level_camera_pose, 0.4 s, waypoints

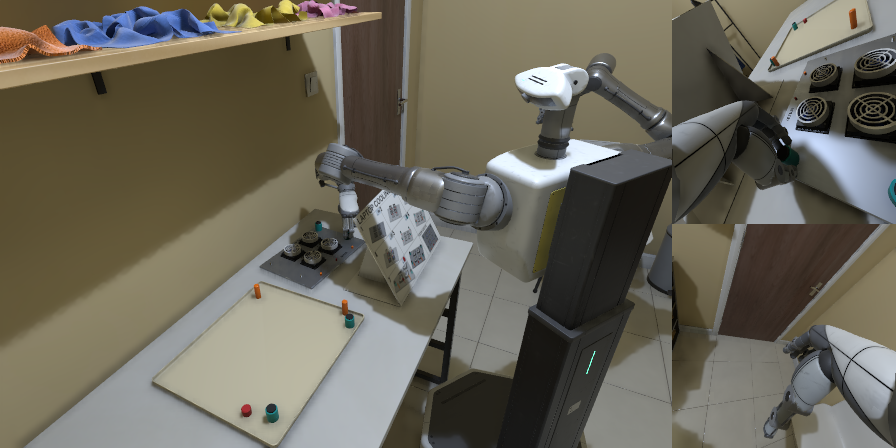R 783 457 1490, 0 100 0, -46 0 89, 104, tips 9 -10 133, 25 112 135, 7 113 135, -11 113 131. L 4 776 1312, 0 100 0, -18 0 98, 32, tips 15 -26 134, 26 -73 135, 7 -74 135, -11 -44 66. Base. Camera 819, -2 49 87, 100 5 0
R696614623500600500454500589104t500500500i500500500m500500500r500500500 L501694578500600500482500598032t500500500i500500500m500500500r500500500 B500500500

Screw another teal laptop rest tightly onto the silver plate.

L501694578500600500414500551032t500499500i500499500r500500505
